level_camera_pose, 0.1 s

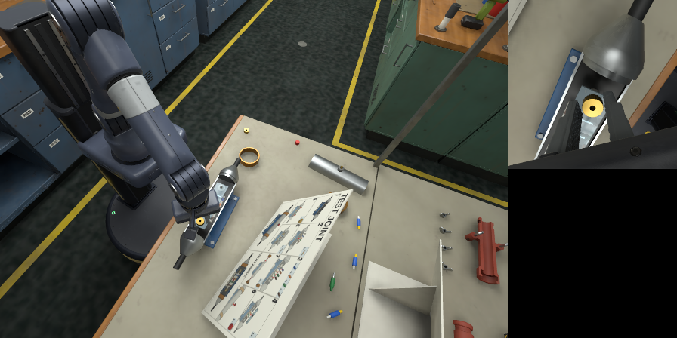R -100 678 270, 0 100 0, -94 0 -34, 28. Base. Camera 785, 7 83 56, 100 -8 0
R475670318500600500406500466028 B500500500

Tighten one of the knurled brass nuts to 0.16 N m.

R475669318500600500406500467014
